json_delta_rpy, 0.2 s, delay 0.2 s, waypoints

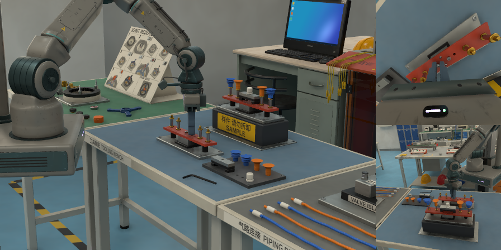R 508 109 60, 0 -2 -100, 3 100 -2, 8. Base. Camera 357 -1750 591, 7 96 -27, 100 -8 0

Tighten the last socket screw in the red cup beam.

{"arm": {"position": {"x": 0.6, "y": -0.6, "z": 1.4}, "rotation": {"roll": 0.2, "pitch": -0.1, "yaw": 1.7}, "grip": 0.15}}
